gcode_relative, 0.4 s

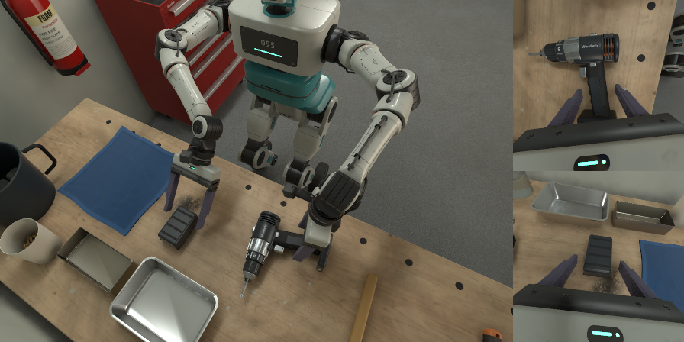R 709 29 40, 71 -1 -71, 0 -100 1, 101. L 622 347 41, 13 -18 -97, -96 -27 -8, 79. Camera 883 420 804, -44 -31 -84, -49 87 -7

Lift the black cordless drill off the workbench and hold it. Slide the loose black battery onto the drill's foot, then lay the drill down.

T1 G91 G1 X12.1 Y-0.1 Z-11.3
T2 G91 G1 X2.3 Y-3.5 Z-16.2
